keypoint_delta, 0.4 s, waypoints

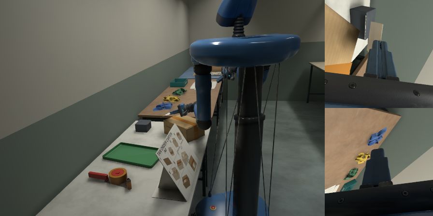R 445 441 2040, -69 61 39, -72 -51 -47, 0. L 34 655 1906, -91 29 31, -26 -95 14, 0. Base. Camera 850, -2 30 95, 100 7 0

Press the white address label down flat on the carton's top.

R387529483500523450503524445 L523500464506491518502483520 B500500500
